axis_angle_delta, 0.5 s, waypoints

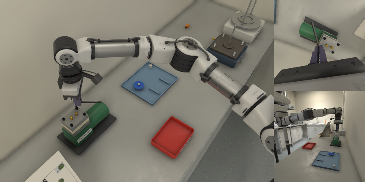R 847 179 173, -1 0 -100, -56 83 0, 4. Base. Camera 379 533 866, 36 -55 -75, -82 -57 3

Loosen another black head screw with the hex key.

position: 0.2 0.5 1.3; rotation: -0.01 0.00 -1.00 46.5; gripper: 0.0
base: 0.0 0.0 0.0
